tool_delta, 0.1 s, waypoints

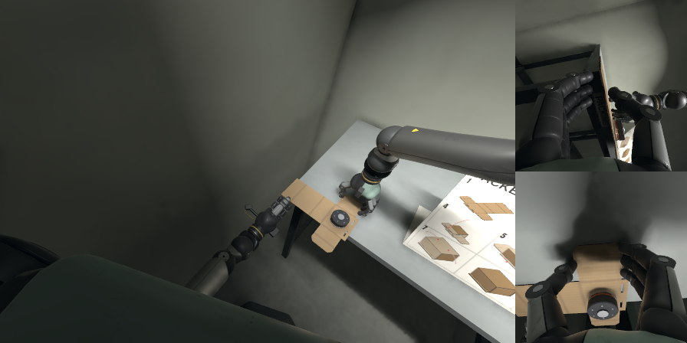R 354 671 394, 1 100 -1, 73 -1 -68, 66, tips 0 -47 145, 23 33 146, 0 37 146, -23 38 146. L 104 691 406, 67 -1 74, 19 -97 -18, 23, tips 0 20 143, 23 -21 147, 0 -21 147, -23 -21 147. Base. Camera 688, 0 78 63, 100 0 0

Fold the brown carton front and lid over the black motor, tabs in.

R499500504500500499483t500509500i500495500m500493500r500493500 L500500516501501500503t500503501i500499501m500499501r500499501 B499500500
